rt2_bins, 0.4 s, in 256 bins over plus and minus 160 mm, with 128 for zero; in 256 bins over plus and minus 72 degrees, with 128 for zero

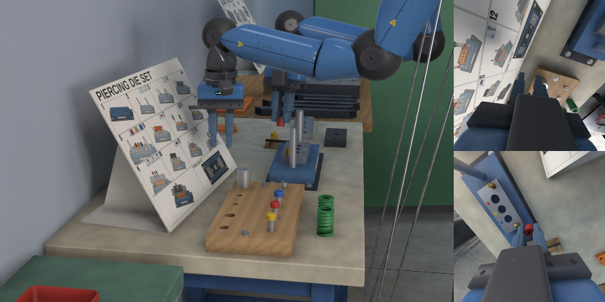R 327 -233 113, 11 14 -98, 82 -57 1, 19. L 497 -16 121, 0 0 -100, -99 16 0, 22. Base. Camera 630 1392 513, -10 -95 -28, -99 10 -1

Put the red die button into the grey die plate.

0 118 188 120 132 126 153 255 128 128 128 128 128 128 196 128 128 128
